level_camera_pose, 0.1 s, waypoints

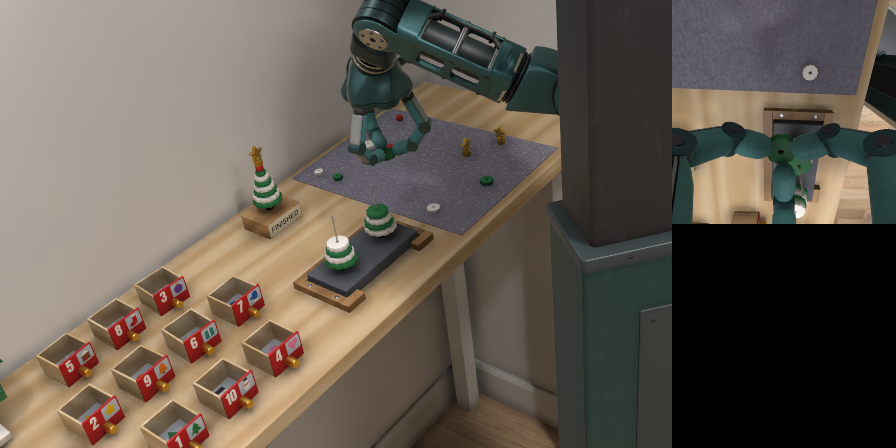R -34 624 1090, 0 100 1, 35 0 -94, 20, tips 0 -20 136, 14 8 136, -15 9 136. Base. Camera 1592, -10 55 83, 99 17 0
R492656523500600501535500406020t500500500i500500500m500500500 B500500500

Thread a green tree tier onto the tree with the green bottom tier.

R481654506500600500546500411005t500503498i496497497m504498497 B501500500
